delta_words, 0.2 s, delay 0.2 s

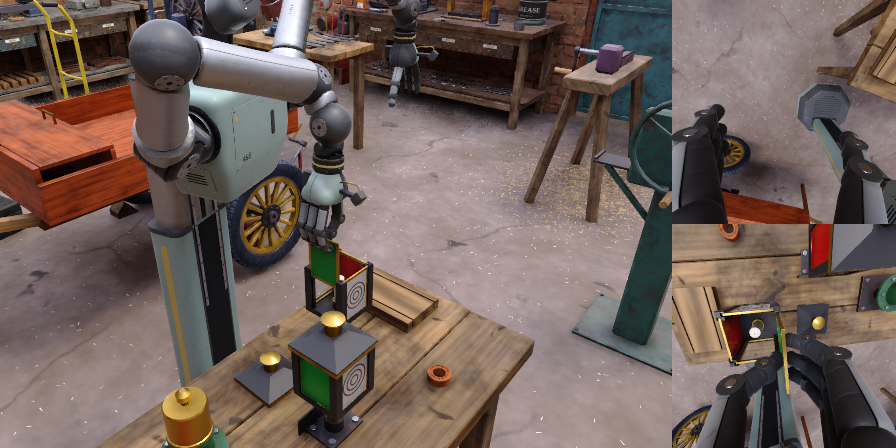R -29 578 950, -7 99 -10, -65 -12 -75, 0, tips 0 -8 145, 23 8 146, 0 8 146, -23 8 146. L 184 474 1581, 0 100 0, -43 0 -90, 126, tips 0 76 145, 23 -74 147, 0 -74 147, -23 -74 147. Base. Camera 870, 0 50 87, 100 1 0

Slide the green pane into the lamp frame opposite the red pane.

R down 49 near 1 tipaway 0t500515492i500493497m500492497r500493497 L right 0 tipaway 0 B500500500
